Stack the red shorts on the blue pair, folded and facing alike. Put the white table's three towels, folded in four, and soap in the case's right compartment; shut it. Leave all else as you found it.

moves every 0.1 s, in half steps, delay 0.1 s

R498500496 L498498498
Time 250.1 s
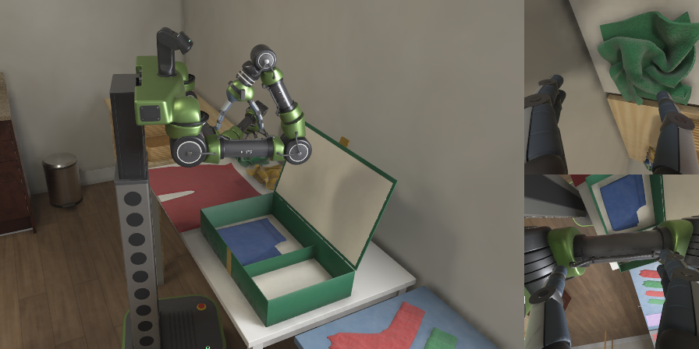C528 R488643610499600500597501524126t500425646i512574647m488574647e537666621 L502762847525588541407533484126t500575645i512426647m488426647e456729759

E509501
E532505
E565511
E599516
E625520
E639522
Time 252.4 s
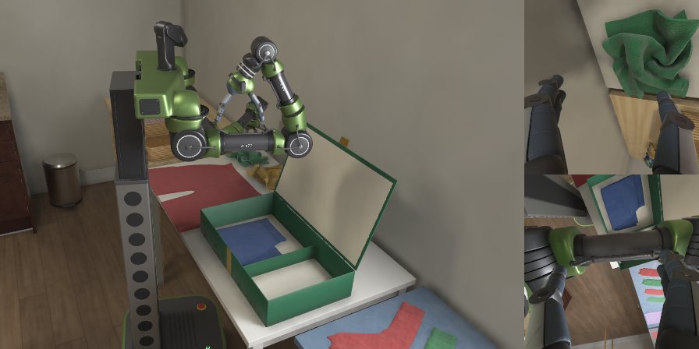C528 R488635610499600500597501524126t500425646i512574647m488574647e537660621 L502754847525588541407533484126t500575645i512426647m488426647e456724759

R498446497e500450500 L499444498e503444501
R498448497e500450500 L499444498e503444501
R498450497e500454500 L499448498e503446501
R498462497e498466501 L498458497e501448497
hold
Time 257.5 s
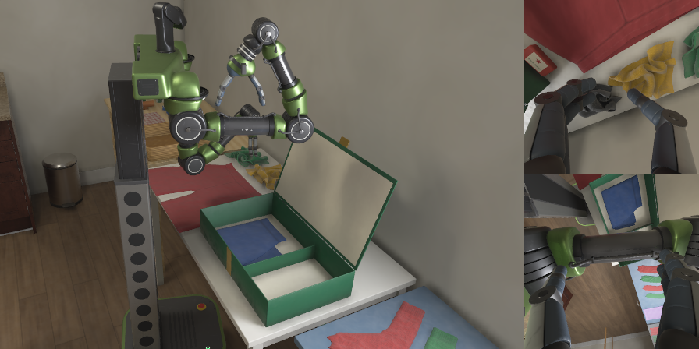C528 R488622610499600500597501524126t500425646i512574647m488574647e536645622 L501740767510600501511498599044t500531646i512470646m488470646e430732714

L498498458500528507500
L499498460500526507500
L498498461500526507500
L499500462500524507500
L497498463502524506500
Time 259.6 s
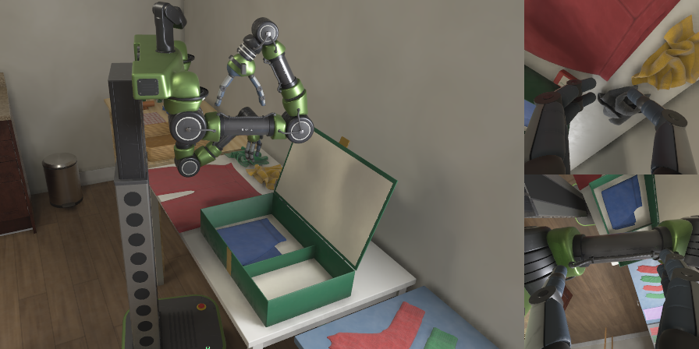C528 R488622610499600500597501524126t500425646i512574647m488574647e536645622 L501740752500600500545500589044t500531646i512470646m488470646e426732710

B497507516
B494512527
B492516537
B490521546
B488524555
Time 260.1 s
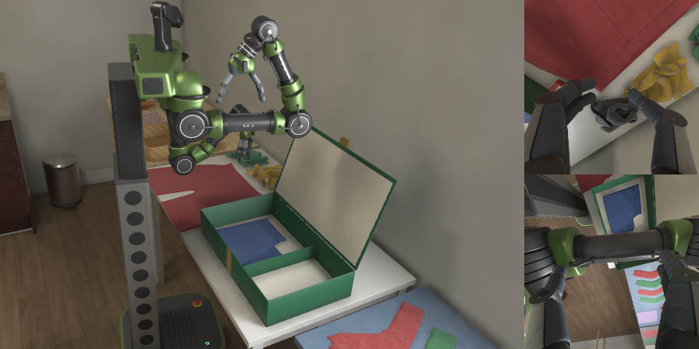C528 R488622621499600500595501532126t500425646i512574647m488574647e535645634 L488740764500600501537499593044t500531646i512470646m488470646e418732715

B486527563
B485530569
B484532574
B482534579
B481535583
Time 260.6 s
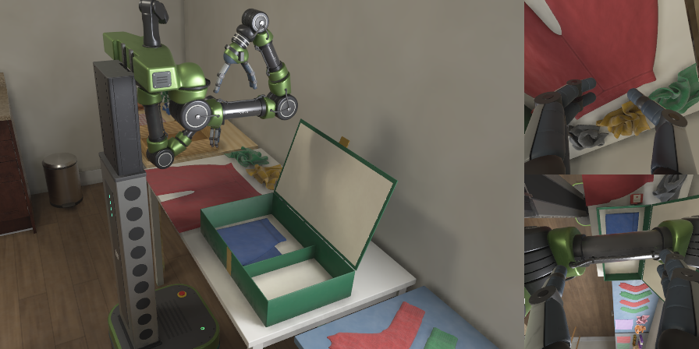C528 R482622649499600500586501552126t500425646i512574647m488574647e524645674 L452740788500600500516500599044t500531646i512470646m488470646e392732726

B481536584
B481535584
B481535583
R500500494 B482534580
B483533576
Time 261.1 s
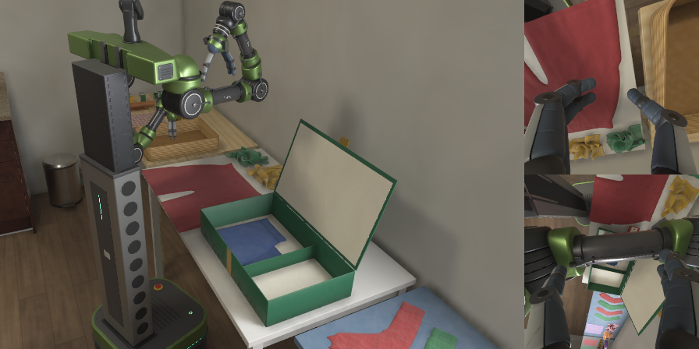C528 R461622688500600499564501577126t500425646i512574647m488574647e497645721 L387740809500600500483500599044t500531646i512470646m488470646e355732731

B484530571
B486528565
B488525558
B490521549
B491517540
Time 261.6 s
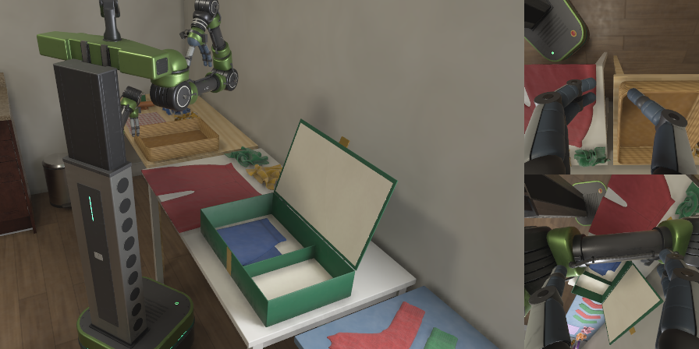C528 R439622710500600499544501590126t500425646i512574647m488574647e464645752 L338740811500600500460500592044t500531646i512470646m488470646e325732727

B493513530
B496509520
B499504509
hold
hold
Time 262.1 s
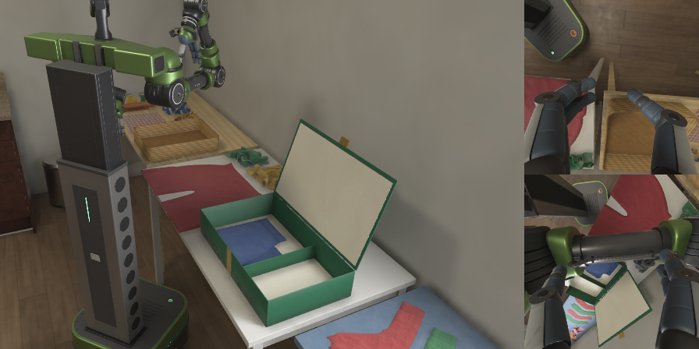C528 R430622716500600499537501593126t500425646i512574647m488574647e450646762 L322740808500600500453500588044t500531646i512470646m488470646e313732723

hold
hold
hold
hold
hold
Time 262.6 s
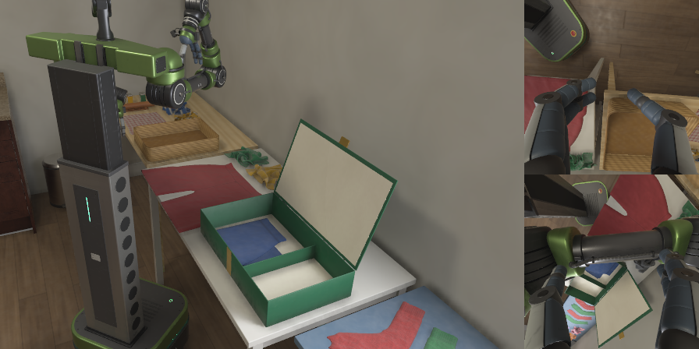C528 R431622716500600499537501593126t500425646i512574647m488574647e450645762 L322740808500600500453500588044t500531646i512470646m488470646e313732723

hold
hold
E495501
E475502
E442504
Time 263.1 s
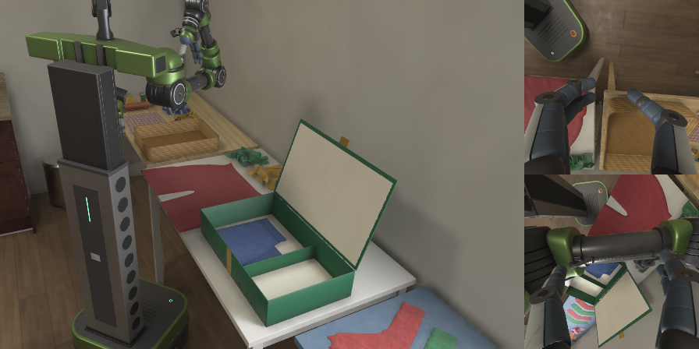C528 R431622716500600499537501593126t500425646i512574647m488574647e450645762 L323740809500600500453500588044t500531646i512470646m488470646e313732723

E407506
E381507
E371508
E378508
E403506
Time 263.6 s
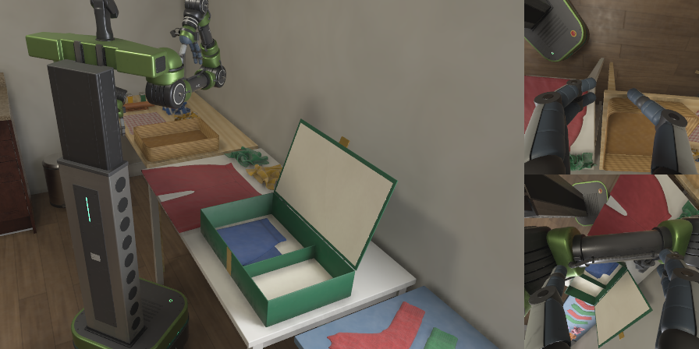C528 R431622716500600499537501593126t500425646i512574647m488574647e450645762 L322740808500600500453500588044t500531646i512470646m488470646e313732723

E439504
hold
hold
hold
hold
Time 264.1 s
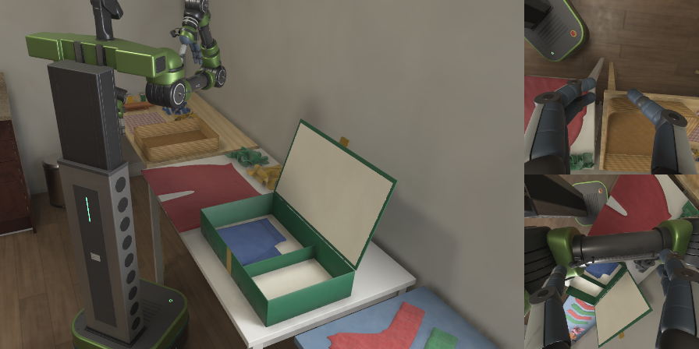C528 R431622716500600499537501593126t500425646i512574647m488574647e450645762 L322740808500600500453500588044t500531646i512470646m488470646e313732723

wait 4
R499500494496500500500
R500502491491498500500
R503502488483496501500
R504502485478494501500
R507502481470494503500
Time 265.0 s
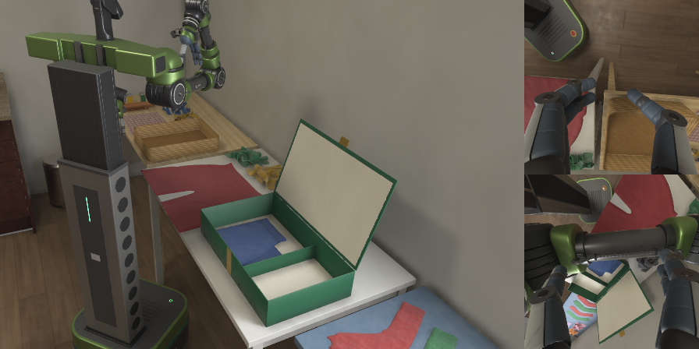C528 R431622715500600493535506593126t500425646i512574647m488574647e449647762 L322740808500600500453500588044t500531646i512470646m488470646e313732723

R509502481465492501500
R511500477458490500500
R516496477453486498500
R521492479448484498500
R527488481441482496500
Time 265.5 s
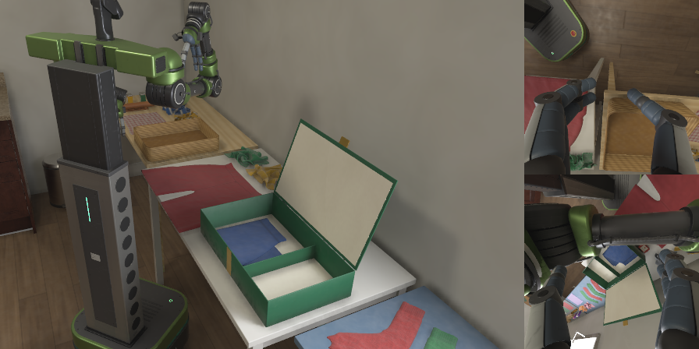C528 R434622710501594466529532590126t500425646i512574647m488574647e445657762 L322740808500600500453500588044t500531646i512470646m488470646e313732723

R532484488436480494500
R540478495430474493500
R545474508427470490500
R552470522423466487500
R556468540420460484500
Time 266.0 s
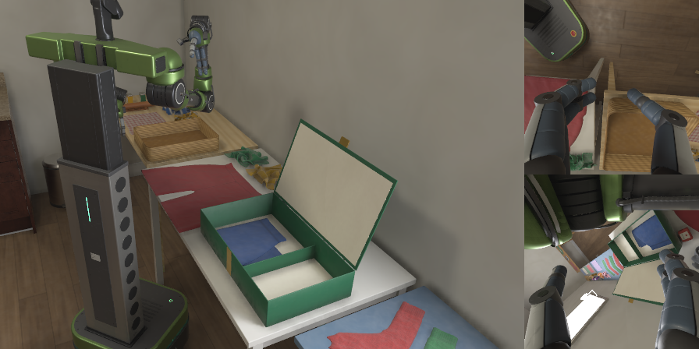C528 R442618709514568428518570569126t500425646i512574647m488574647e437675758 L322740808500600500453500588044t500531646i512470646m488470646e313732723

R559470561419454482500
R560476582417448483500
R560486607416442481500
R557500632416436481500
R548518656416430481500
